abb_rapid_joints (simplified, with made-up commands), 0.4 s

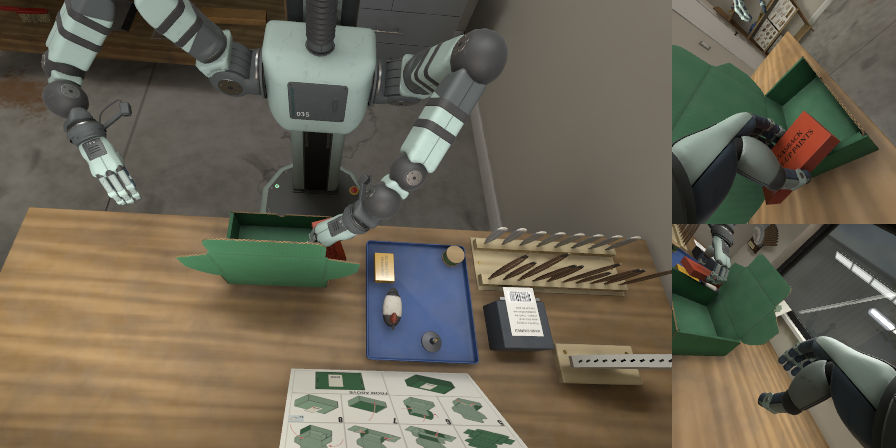R joints 170 23 -60 114 -70 -25 -54, 409 -378 1031, 34 25 -91, 75 51 42, 46, tips 13 10 104, 17 69 105, 4 68 106, -10 69 102. L joints 147 15 24 109 -8 -26 -58, 466 42 943, 0 1 -100, -30 96 1, 47, tips 13 -8 105, 18 -68 105, 3 -68 105, -11 -67 102. Torso joints 629. Base. Camera 759 14 1687, -41 6 -91, -3 100 7
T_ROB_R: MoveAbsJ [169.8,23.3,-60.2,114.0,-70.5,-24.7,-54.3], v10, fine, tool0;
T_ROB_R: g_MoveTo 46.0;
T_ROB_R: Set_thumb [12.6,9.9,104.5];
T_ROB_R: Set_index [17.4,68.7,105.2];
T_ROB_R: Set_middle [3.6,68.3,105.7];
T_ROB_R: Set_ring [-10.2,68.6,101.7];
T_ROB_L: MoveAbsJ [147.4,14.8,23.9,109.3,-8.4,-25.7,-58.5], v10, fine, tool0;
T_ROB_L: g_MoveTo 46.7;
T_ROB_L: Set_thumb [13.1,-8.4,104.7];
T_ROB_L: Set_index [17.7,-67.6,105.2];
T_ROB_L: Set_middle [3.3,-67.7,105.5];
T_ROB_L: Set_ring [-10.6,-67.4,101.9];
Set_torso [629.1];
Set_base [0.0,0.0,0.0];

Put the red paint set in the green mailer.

T_ROB_R: MoveAbsJ [170.0,23.0,-60.4,114.4,-70.5,-24.8,-54.4], v10, fine, tool0;
T_ROB_R: g_MoveTo 46.3;
T_ROB_R: Set_thumb [12.7,9.7,104.5];
T_ROB_R: Set_index [18.0,67.9,105.8];
T_ROB_R: Set_middle [3.6,68.5,105.7];
T_ROB_R: Set_ring [-10.1,68.8,101.7];
T_ROB_L: MoveAbsJ [139.3,7.8,29.4,96.1,-13.6,-36.2,-63.4], v200, fine, tool0;
T_ROB_L: g_MoveTo 32.0;
T_ROB_L: Set_thumb [12.6,-29.5,101.7];
T_ROB_L: Set_index [17.5,-55.5,104.3];
T_ROB_L: Set_middle [3.5,-60.8,104.3];
T_ROB_L: Set_ring [-10.4,-63.6,101.5];
Set_base [-0.1,-0.1,0.0];
